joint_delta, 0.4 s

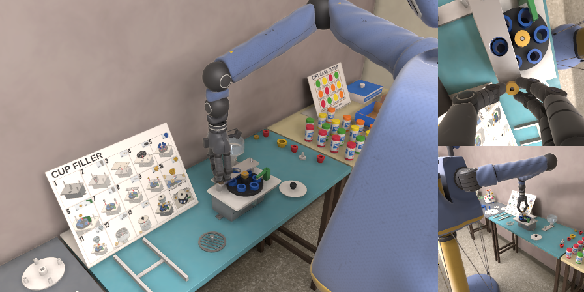R joints 100 27 -113 110 -70 2 14, 686 -68 171, 0 0 -100, -93 37 0, 14, tips 0 -20 176, 15 18 178, -15 16 177. Torso joints 797. Base. Camera -128 696 961, 62 -59 -52, -69 -72 -1

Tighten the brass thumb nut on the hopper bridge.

R474512538501465487939486t500511496i500491497m500493497 T499 B500500500
